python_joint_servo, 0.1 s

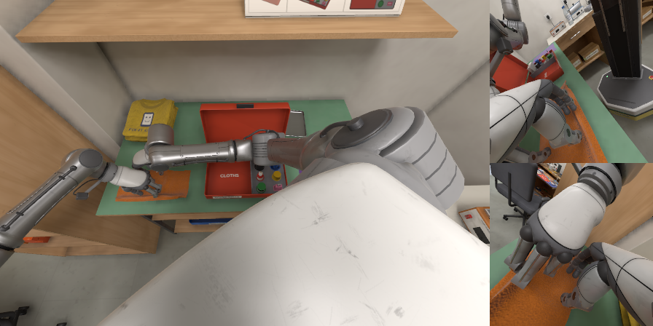R joints 34 19 -52 92 33 -60 10, 610 18 31, -1 -1 -100, 63 78 -1, 40, tips 14 23 134, 25 79 135, 7 79 136, -11 44 71. L joints 51 34 -65 87 96 -71 -77, 546 74 31, 0 1 -100, 61 79 1, 40, tips 14 -22 134, 26 -79 135, 7 -79 135, -11 -43 71. Torso joints 889. Base. Head -40 60. Camera 109 -42 711, 39 -32 -86, -64 -77 0
right.servo_j([0.595, 0.335, -0.913, 1.607, 0.573, -1.044, 0.170])
right.gripper.move(0.040)
right.move_thumb(0.014, 0.023, 0.134)
right.move_index(0.025, 0.079, 0.135)
right.move_middle(0.007, 0.079, 0.136)
right.move_ring(-0.011, 0.044, 0.071)
left.servo_j([0.894, 0.591, -1.142, 1.517, 1.683, -1.244, -1.339])
left.gripper.move(0.040)
left.move_thumb(0.014, -0.022, 0.134)
left.move_index(0.026, -0.079, 0.135)
left.move_middle(0.007, -0.079, 0.135)
left.move_ring(-0.011, -0.043, 0.071)
torso.move(0.889)
base.move(0.000, 0.000, 0.000)
head.move(-0.695, 1.040)

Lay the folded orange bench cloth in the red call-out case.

right.servo_j([0.588, 0.325, -0.918, 1.575, 0.568, -1.011, 0.157])
right.move_index(0.025, 0.079, 0.136)
right.move_ring(-0.011, 0.043, 0.071)
left.servo_j([0.884, 0.577, -1.147, 1.496, 1.672, -1.235, -1.353])
left.move_index(0.026, -0.078, 0.135)
left.move_middle(0.007, -0.078, 0.135)
left.move_ring(-0.011, -0.044, 0.071)
